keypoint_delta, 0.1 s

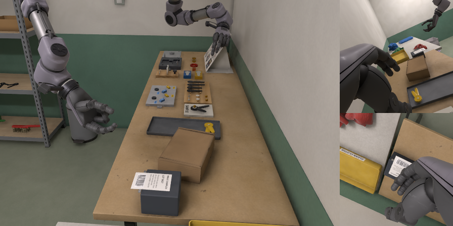R -163 370 705, 94 0 -35, 0 100 0, 33, tips 15 23 125, 23 71 125, 5 70 125, -11 40 67, -27 38 60. L 214 352 1381, -28 87 -41, 1 43 90, 65, tips 15 -7 124, 24 -87 126, 5 -87 125, -11 -40 66, -27 -38 60. Base. Camera 1468, 0 44 90, 100 0 0

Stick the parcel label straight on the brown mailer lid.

R499499499501495499501504499t500500500i500500500m500500500r500499499l500499499 L499500499500498495500502503t500500500i500500500m500500500r500500500l500500501 B498511496
